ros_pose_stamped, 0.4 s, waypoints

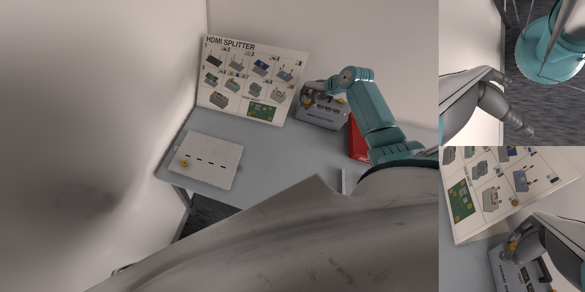R 439 -591 951, 2 0 -100, 98 -17 2, 16, tips 17 25 125, 15 69 126, 7 44 74. L -22 257 644, -71 0 -70, -70 3 71, 96, tips 15 12 123, 21 -106 124, 4 -106 125. Base. Head -26 57. Camera 95 -30 1479, 49 -23 -84, -43 -90 0
right_pose: {position: {x: 0.4391, y: -0.5912, z: 0.9512}, orientation: {x: 0.766, y: 0.643, z: 0.008, w: 0.005}}
right_gripper: {position: 0.0165}
right_thumb: {thumb_x: 0.0167, thumb_y: 0.0249, thumb_z: 0.1246}
right_index: {index_x: 0.0154, index_y: 0.0691, index_z: 0.1256}
right_middle: {middle_x: 0.0066, middle_y: 0.0437, middle_z: 0.0741}
left_pose: {position: {x: -0.0220, y: 0.2565, z: 0.6441}, orientation: {x: 0.644, y: -0.661, z: -0.268, w: 0.277}}
left_gripper: {position: 0.0960}
left_thumb: {thumb_x: 0.0151, thumb_y: 0.0120, thumb_z: 0.1231}
left_index: {index_x: 0.0212, index_y: -0.1057, index_z: 0.1242}
left_middle: {middle_x: 0.0041, middle_y: -0.1062, middle_z: 0.1253}
base: {forward: 0.0000, left: 0.0000, turn_left: 0.000}
head: {pan: -0.445, tilt: 1.001}

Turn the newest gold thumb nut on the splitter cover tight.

right_pose: {position: {x: 0.4257, y: -0.6128, z: 0.9514}, orientation: {x: 0.765, y: 0.643, z: 0.009, w: 0.004}}
right_gripper: {position: 0.0169}
right_thumb: {thumb_x: 0.0157, thumb_y: 0.0249, thumb_z: 0.1246}
right_index: {index_x: 0.0152, index_y: 0.0688, index_z: 0.1253}
right_middle: {middle_x: 0.0066, middle_y: 0.0437, middle_z: 0.0742}
left_pose: {position: {x: -0.0224, y: 0.2565, z: 0.6441}, orientation: {x: 0.644, y: -0.661, z: -0.268, w: 0.277}}
base: {forward: -0.0001, left: 0.0000, turn_left: 0.001}
head: {pan: -0.443, tilt: 1.001}
